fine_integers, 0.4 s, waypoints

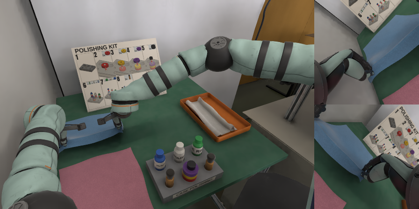R 632 -3 65, 0 0 -100, 93 -38 0, 0, tips 15 37 102, 18 49 105, 3 44 105. L 713 169 65, 4 4 -100, -94 34 -2, 0, tips 13 -28 104, 16 -40 103, 5 -37 105. Base. Camera 181 281 532, 54 -61 -58, -75 -67 0
63193,-326,6496,-26060,-17504,-46,0,1466,3741,10211,1805,4874,10490,321,4386,10465,71307,16913,6465,-17751,25265,143,0,1336,-2796,10368,1626,-4028,10254,547,-3688,10499,0,0,0

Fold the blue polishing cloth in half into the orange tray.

63983,-983,10449,-26066,-17490,-28,0,1445,4962,9680,1655,3710,10070,401,3903,10252,72060,16329,10480,-17750,25266,144,0,1505,-4520,9730,1687,-3494,10011,407,-3106,10155,0,0,-1
